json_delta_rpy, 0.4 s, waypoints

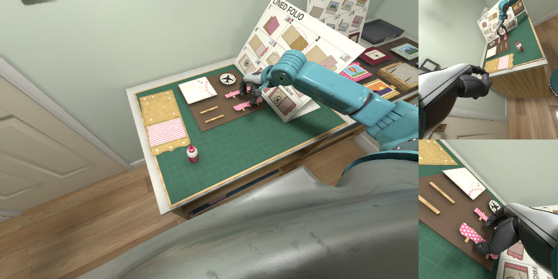R 495 -360 66, 0 0 -100, 100 1 0, 44, tips 15 17 124, 21 77 126, 4 76 125. L 380 340 295, 0 0 -100, -58 82 0, 0, tips 32 -78 94, 29 -110 121, 5 -40 64. Base. Camera 135 -28 531, 46 -21 -86, -41 -91 0

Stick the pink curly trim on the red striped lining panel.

{"right": {"position": {"x": -2.8, "y": 1.2, "z": -32.7}, "thumb": {"thumb_x": 0.0, "thumb_y": 0.3, "thumb_z": 0.0}, "index": {"index_x": 0.0, "index_y": -0.7, "index_z": 0.0}, "middle": {"middle_x": 0.0, "middle_y": -0.1, "middle_z": 0.0}}, "left": {"position": {"x": 0.0, "y": -0.2, "z": 0.1}, "thumb": {"thumb_x": -0.1, "thumb_y": 0.1, "thumb_z": 0.0}, "index": {"index_x": -0.1, "index_y": 0.2, "index_z": 0.1}, "middle": {"middle_x": 0.0, "middle_y": 0.0, "middle_z": -0.1}}}
